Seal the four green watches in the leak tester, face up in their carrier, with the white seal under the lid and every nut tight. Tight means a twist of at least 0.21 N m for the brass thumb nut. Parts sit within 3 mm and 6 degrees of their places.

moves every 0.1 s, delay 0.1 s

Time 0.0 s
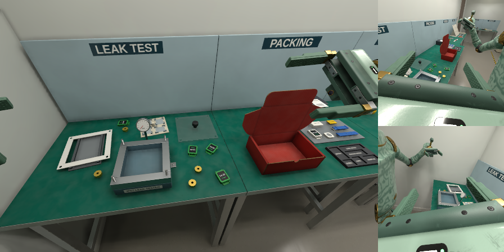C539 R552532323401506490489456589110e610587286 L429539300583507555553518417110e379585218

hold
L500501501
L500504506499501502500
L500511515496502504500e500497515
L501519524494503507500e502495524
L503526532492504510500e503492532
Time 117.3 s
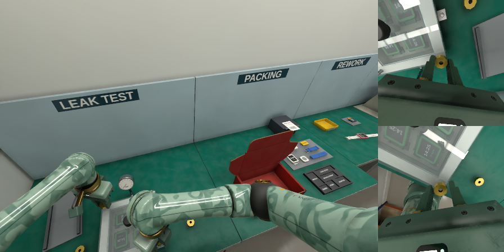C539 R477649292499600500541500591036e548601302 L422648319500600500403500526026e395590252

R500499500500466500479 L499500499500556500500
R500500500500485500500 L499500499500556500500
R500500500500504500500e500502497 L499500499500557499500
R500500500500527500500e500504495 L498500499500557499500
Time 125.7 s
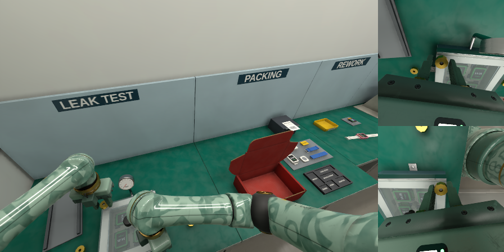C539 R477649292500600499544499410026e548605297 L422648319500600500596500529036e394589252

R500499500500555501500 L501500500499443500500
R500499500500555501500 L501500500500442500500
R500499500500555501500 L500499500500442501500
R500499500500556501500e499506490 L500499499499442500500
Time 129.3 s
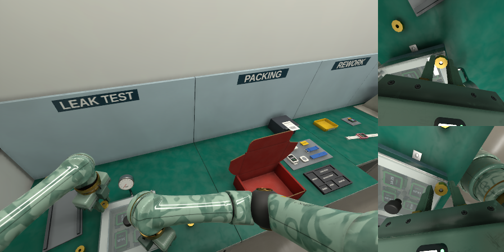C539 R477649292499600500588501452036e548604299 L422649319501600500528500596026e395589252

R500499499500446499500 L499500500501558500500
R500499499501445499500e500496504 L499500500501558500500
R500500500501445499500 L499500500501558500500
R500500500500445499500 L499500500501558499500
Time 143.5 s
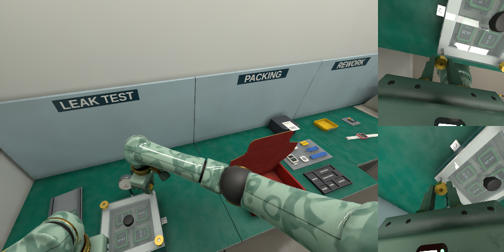C539 R462642332500600500478500402026e529590306 L437644276499600500595501532026e383590228

R499502500
hold
hold
hold
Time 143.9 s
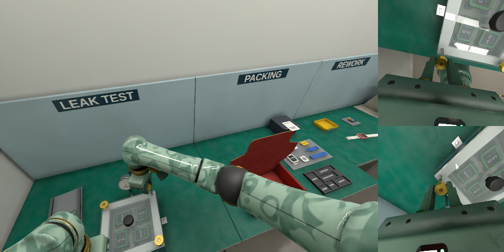C539 R461644333500600500480500402026e528590306 L437644276499600500595501532026e383590228

R502500499 L500500502
R504500498 L499501504
R506501498499500500500 L499501505
R506501498 L499501505
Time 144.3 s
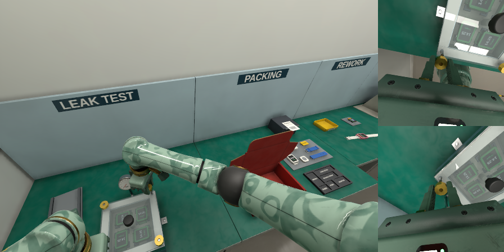C539 R462644332500600500480500402026e529590306 L436644277499600500595501532026e383590229

R505501498 L500502505
R503502499 L500503504
R502502499 L500503502
R501502500 L500502500
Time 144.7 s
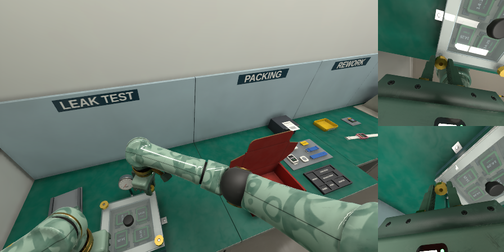C539 R463645332500600499480499402026e530592306 L436645279499600500595501532026e384591230

R500502500 L500502499
R500503500 L500502499
R500502499 L500502500
R500503499 L500503500
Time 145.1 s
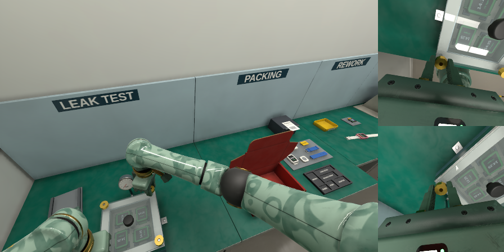C539 R463646332500600499480499402026e530592306 L436646279499600500595501532026e384591229

R501504499 L500504500
R501505499499500500500 L500504499
R501504499 L501504499
R500504499 L501503499
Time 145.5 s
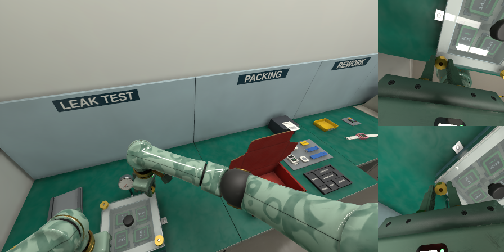C539 R463648332500600499480499402026e531592305 L436648279499600500595501532026e385592229

R500503499 L501502500
R501502498 L501502500
hold
R501499499 L501499500
hold
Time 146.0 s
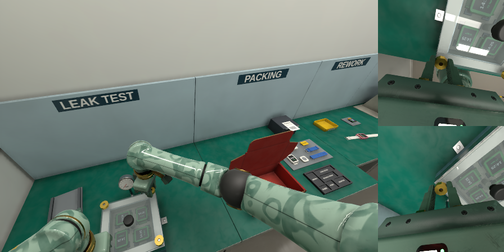C539 R463649332500600499480499402026e530592305 L436649279499600500595501532026e385592229

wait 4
R501500498
hold
R501501497
R501502497
hold
hold
R501501498499504500500 L501499500500504499500
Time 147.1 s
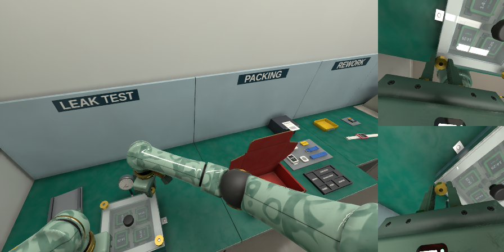C539 R463649332500600499480499402026e530592305 L436649279499600500595501532026e385592229

R501500498500510500500 L501499500500510499500
R501499498500525500500 L501499500501524500500
R501499498500540500500 L501499500501537499500
R501499498500548501500 L501499500500544499500
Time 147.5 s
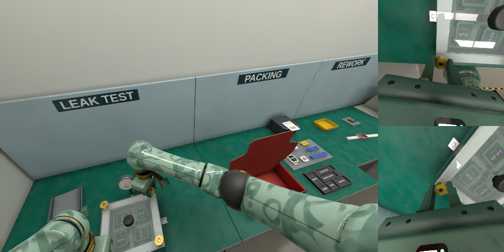C539 R464649332500600499457499410026e530593305 L436649279499600500600501508026e385591229

R500499498500550501500 L501499500500545500500
R500499498500550500500 L501499500500545500500
R500499498500550500500 L501499499500546499500
R500499498500550501500 L501499499500546499500e500500499
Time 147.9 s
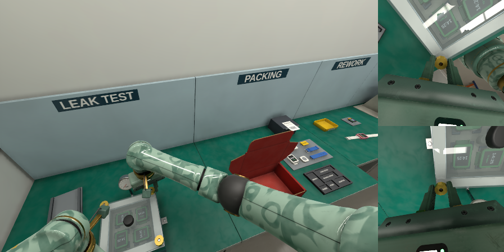C539 R463649332500600499408500461026e529594302 L436649279499600500584501446026e384590230

R500499498500550501500 L501499499500544499500
R500499498500550501500 L501499499500537499500
R500499499500549501500e497504494 L501500499500527500510
R500499499500549501500 L501500499500512500500
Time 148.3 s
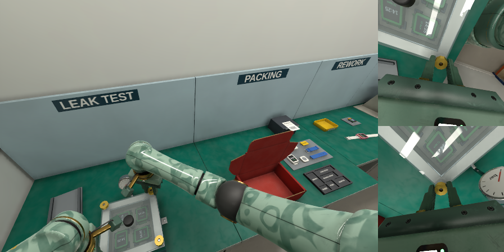C539 R463649332500600499405501530026e527596299 L436649279499600500540501409026e384590230

R500499499501548501500 L501499499500495499500
R500498499501542501500 L500499500500472499500
R501499499501531501510 L500500499500453500500
R501499499500514500500 L501500499500444500500
